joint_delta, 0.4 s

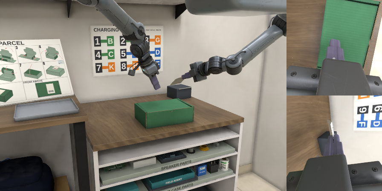R joints 40 56 -97 104 41 -34 -29, 537 -248 185, 91 13 -38, 38 6 92, 0. L joints 83 16 -117 84 -35 4 59, 489 -37 165, 2 -45 -89, -98 16 -11, 0. Torso joints 637. Base. Camera -471 575 414, 84 -47 -25, -49 -87 -1

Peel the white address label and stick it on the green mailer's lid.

R411404460545755472283499 L500500500500500499500500
